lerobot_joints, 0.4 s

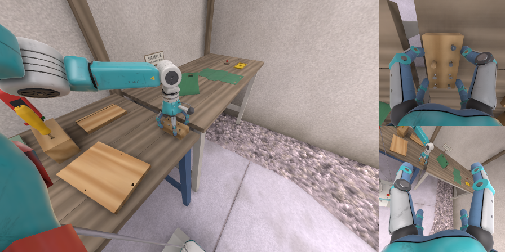R joints 37 66 17 104 -58 92 -110, 398 -327 1435, 27 85 -46, 94 -34 -6, 126, tips 0 -73 123, 72 0 123, 0 72 123, -72 0 123. L joints 26 40 -38 83 -132 83 -104, 438 336 884, 1 1 -100, -70 -71 -1, 87, tips 0 52 123, 48 0 123, 0 -49 123, -51 0 123. Torso joints 642. Base. Head 35 42. Camera 144 48 1243, 61 43 -67, 57 -82 0
{"right_j1.pos": 37.0, "right_j2.pos": 65.7, "right_j3.pos": 17.3, "right_j4.pos": 103.8, "right_j5.pos": -58.5, "right_j6.pos": 91.7, "right_j7.pos": -110.5, "right_grip.pos": 100, "right_thumb_x.pos": 0.0, "right_thumb_y.pos": -72.6, "right_thumb_z.pos": 123.2, "right_index_x.pos": 72.4, "right_index_y.pos": 0.0, "right_index_z.pos": 123.3, "right_middle_x.pos": 0.0, "right_middle_y.pos": 72.4, "right_middle_z.pos": 123.3, "right_ring_x.pos": -72.4, "right_ring_y.pos": 0.0, "right_ring_z.pos": 123.3, "left_j1.pos": 26.5, "left_j2.pos": 40.4, "left_j3.pos": -38.1, "left_j4.pos": 83.0, "left_j5.pos": -132.3, "left_j6.pos": 82.9, "left_j7.pos": -104.4, "left_grip.pos": 69, "left_thumb_x.pos": 0.0, "left_thumb_y.pos": 51.9, "left_thumb_z.pos": 123.0, "left_index_x.pos": 48.3, "left_index_y.pos": 0.0, "left_index_z.pos": 122.9, "left_middle_x.pos": 0.0, "left_middle_y.pos": -48.8, "left_middle_z.pos": 122.8, "left_ring_x.pos": -51.3, "left_ring_y.pos": 0.0, "left_ring_z.pos": 122.8, "t1.pos": 642.5, "forward.pos": 0.0, "left.pos": 0.0, "turn_left.pos": 0.0, "pan.pos": 35.1, "tilt.pos": 42.2}

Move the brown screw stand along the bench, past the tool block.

{"right_j1.pos": 37.1, "right_j2.pos": 65.7, "right_j3.pos": 17.3, "right_j4.pos": 103.8, "right_j5.pos": -58.5, "right_j6.pos": 91.7, "right_j7.pos": -110.5, "right_grip.pos": 100, "right_thumb_x.pos": 0.0, "right_thumb_y.pos": -72.5, "right_thumb_z.pos": 123.2, "right_index_x.pos": 72.3, "right_index_y.pos": 0.0, "right_index_z.pos": 123.3, "right_middle_x.pos": 0.0, "right_middle_y.pos": 72.3, "right_middle_z.pos": 123.3, "right_ring_x.pos": -72.3, "right_ring_y.pos": 0.0, "right_ring_z.pos": 123.3, "left_j1.pos": 26.4, "left_j2.pos": 40.4, "left_j3.pos": -38.0, "left_j4.pos": 83.0, "left_j5.pos": -132.2, "left_j6.pos": 82.8, "left_j7.pos": -104.4, "left_grip.pos": 89, "left_thumb_x.pos": 0.0, "left_thumb_y.pos": 62.4, "left_thumb_z.pos": 123.0, "left_index_x.pos": 62.6, "left_index_y.pos": 0.0, "left_index_z.pos": 123.0, "left_middle_x.pos": 0.0, "left_middle_y.pos": -62.1, "left_middle_z.pos": 122.8, "left_ring_x.pos": -62.4, "left_ring_y.pos": 0.0, "left_ring_z.pos": 122.8, "t1.pos": 642.4, "forward.pos": -0.1, "left.pos": 0.0, "turn_left.pos": 0.0, "pan.pos": 35.0, "tilt.pos": 42.2}
